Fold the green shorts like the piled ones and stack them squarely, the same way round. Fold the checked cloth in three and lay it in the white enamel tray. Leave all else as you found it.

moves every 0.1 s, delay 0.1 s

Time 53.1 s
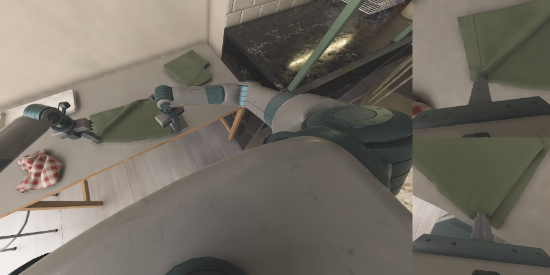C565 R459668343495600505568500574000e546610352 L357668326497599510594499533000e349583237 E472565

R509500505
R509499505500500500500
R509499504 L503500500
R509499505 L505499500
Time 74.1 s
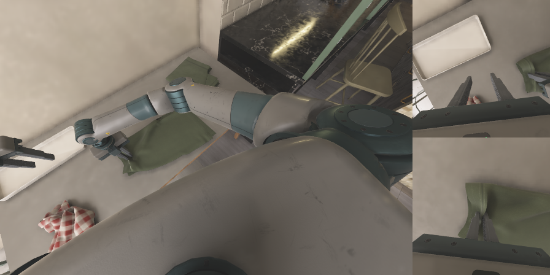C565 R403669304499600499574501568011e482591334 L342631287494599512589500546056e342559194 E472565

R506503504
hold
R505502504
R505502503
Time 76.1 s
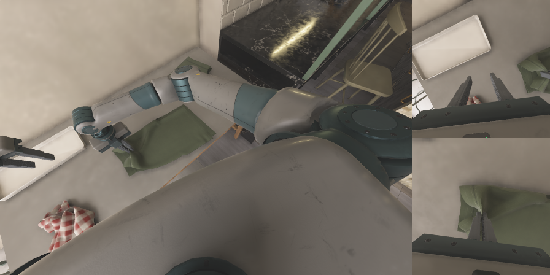C565 R409658309500600500574500567006e488585342 L342631287494599512589500546056e342559194 E472565

R513481510
R510485507
R508489505
R505493502
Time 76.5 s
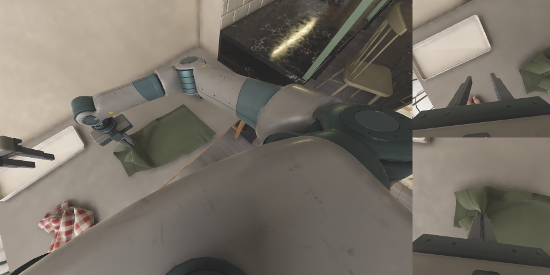C565 R413651313500600500574500567006e491581347 L342631287494599512589500546056e342559194 E472565

hold
hold
hold
hold
hold
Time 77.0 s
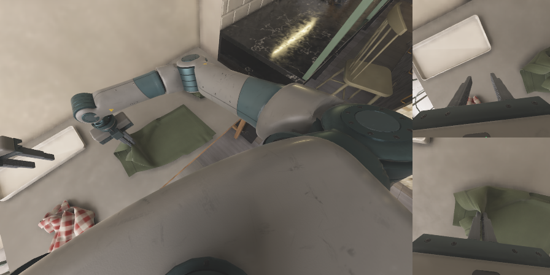C565 R414650313501600500574500567006e492580348 L342631287494599512589500546056e342559194 E472565

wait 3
R499502497
R496506494
R491511490
R488515487
R487519485500499501500
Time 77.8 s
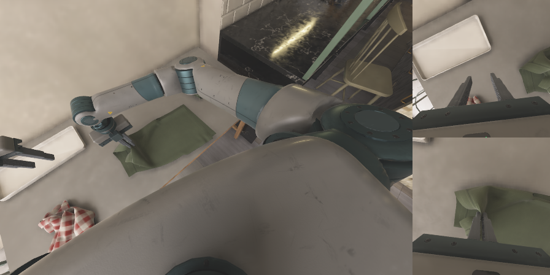C565 R412652311501600500574500567006e490581346 L342631287494599512589500546056e342559194 E472565

R488521487e489515483
R490523489
R492524490
R495522492
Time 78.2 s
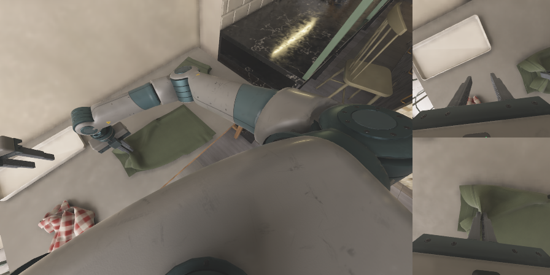C565 R408660307500600500574500567006e487586341 L342631287494599512589500546056e342559194 E472565

R497520495
R499515497
R499511498
hold
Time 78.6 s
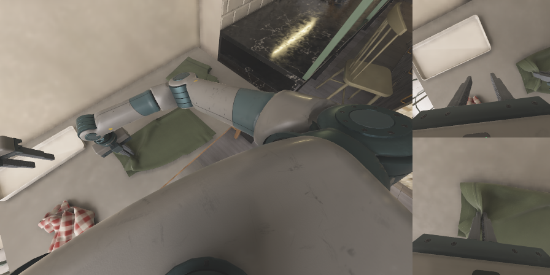C565 R407666306500600500574500568006e485589338 L342631287494599512589500546056e342559194 E472565

R501503499
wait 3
R502501500
hold
R502500500
hold
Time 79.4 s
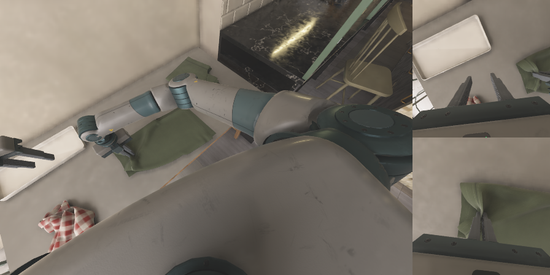C565 R406667306500600500574500568006e485590337 L342631287494599512589500546056e342559194 E472565

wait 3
R500500498500500500510
R499500497
R497500495500500500515
R496500495
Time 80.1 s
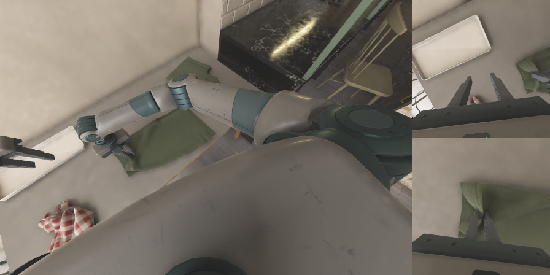C565 R406667305500600500574500568026e485590337 L342631287494599512589500546056e342559194 E472565

R496499495500500500510
R496499495
R496499495500500500509
R496499495
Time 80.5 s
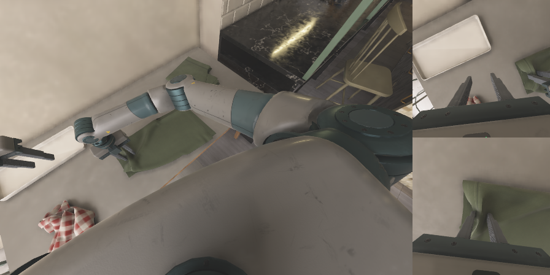C565 R404667303500600500574500568045e483589335 L342631287494599512589500546056e342559194 E472565

R496499494500500501510
R496499494
R496499495500500501509
R495499495
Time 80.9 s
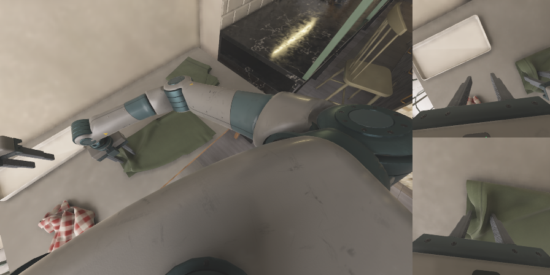C565 R402667302500600500574501568064e481589334 L342631287494599512589500546056e342559194 E472565

R496499496
hold
hold
hold
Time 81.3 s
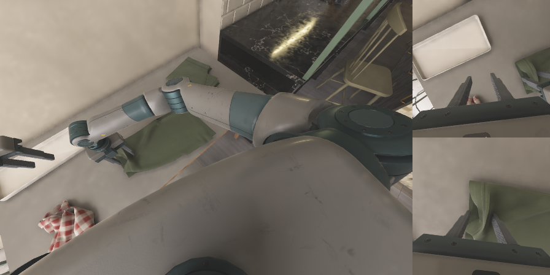C565 R401667301500600500574501568064e480589333 L342631287494599512589500546056e342559194 E472565

hold
R501496499500501500500 L504499497501504500503
R501492499500502500497 L507499494502508501504
R501487499500503500500 L511500490504513501500
R502484499500504500500 L515500489506517501500
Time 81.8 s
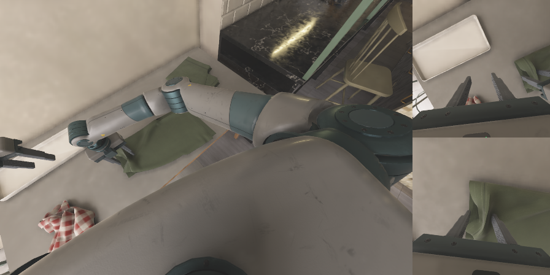C565 R401667301500600500574500567061e480589332 L343631286494599513590500543060e342559192 E472565

R502482500500505500500 L518500488506520501500
R502482501500505500497 L520500488506521501500
R502482501500505500500 L520500488506522501503
R502483500500505500500 L521501488506522500500
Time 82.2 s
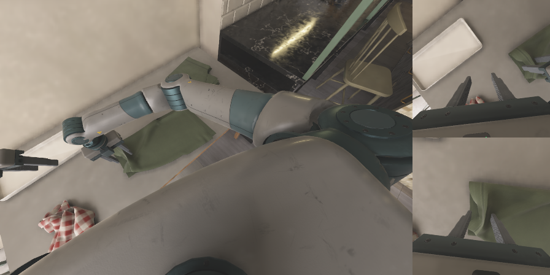C565 R401661301500600500578500563058e480587334 L348632282496598520597499523060e344556185 E472565

R502484500500505499500 L521501489507522500500
R502485500500506499497 L521501489507521500500
R501486500500509499500 L519501490507519500500
R502488501499512499500 L517500492506517499500
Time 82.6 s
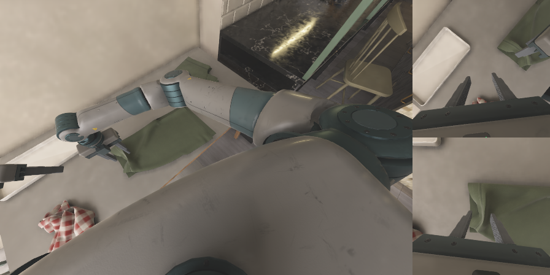C565 R402656301500600500582500557055e480584335 L355633278502596529600499495063e347552175 E472565

R502491501499516499500 L514500494506514498500
R503493502498519499500 L512500496506513497503
R503494503498521498500 L511500496506512497500
R503493504497522498500e502506498 L511500496506511497500
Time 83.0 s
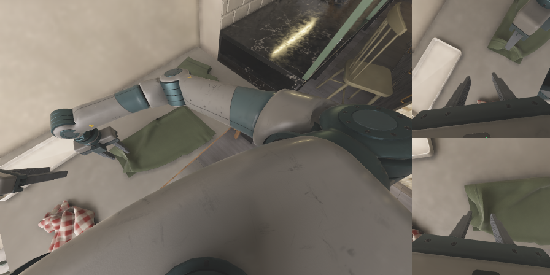C565 R402653301501600499590500544055e480584335 L359633277508594534598499480064e348550171 E472565

R503494504497522498500 L511500496505511497500
R504494505498522498500 L511499496505511497500
R505495506498522498500 L511500497506511497500
R505494506498522498500 L512500497506511497500
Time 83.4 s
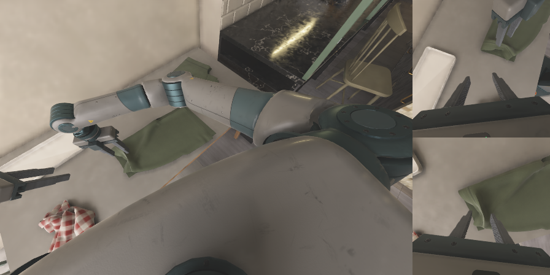C565 R402652303503600495598498520055e481585336 L362634275516591538594497467066e349548169 E472565

R504494507497522499500 L512500497506511497500
R504494507497522499500 L512500497506511497500
R505494508498522499500 L512500497505511497500
R506494509498522498500 L512500497505511497500
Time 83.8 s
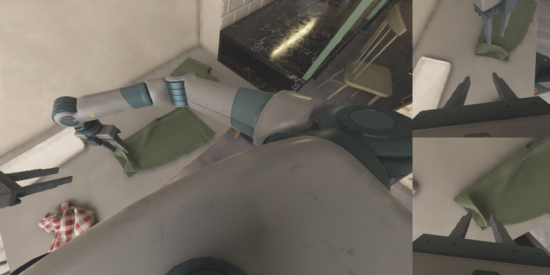C565 R404650305503600491600497494055e483587337 L366634274525588541589496455066e350546167 E472565

R506494510498522498500 L512500498505511497500
R505495510497522498500 L513500498506511497503
R506495510497522498500 L513500498506512496500
R506495510497522498500 L513500498506512496500
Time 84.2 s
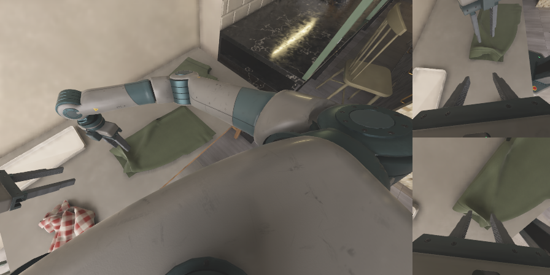C565 R405648308502599488595494469055e486587339 L369634274533584543582496443069e350546166 E472565

R506495511498522498500e508506504 L513500498506511497500
R506495511498522498500e509508503 L514500498506511497500
R506495511498522498500 L513500498506511497500
R507495511497522498500 L513500498505511497500
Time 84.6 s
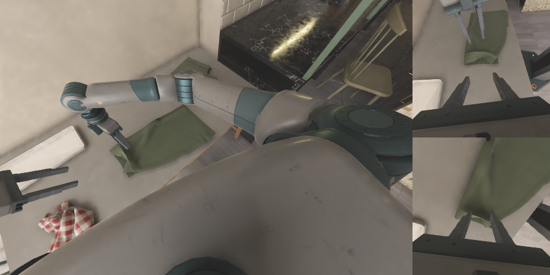C565 R406647312501599484584491446055e489589341 L373635273542580543574497433069e350547166 E472565

R506496510498519499500 L512500499505510497500
R505496509498517499500 L511500499504509498500
R504497507499513499500 L508500499503507498500
R504498505499509499500 L506500499502505499500
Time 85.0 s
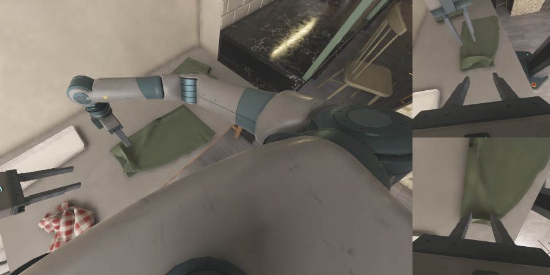C565 R408646316499598481568487427055e493591343 L377635273550575542564499424069e349548167 E472565

R503498502499505500500
L503499499
R501499500500501500500
R501499500
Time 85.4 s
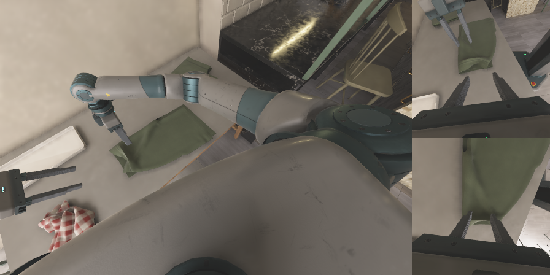C565 R409645317498598481563486423055e494592344 L378635273552574541562500422069e349549168 E472565

hold
hold
B502504502
B509514507
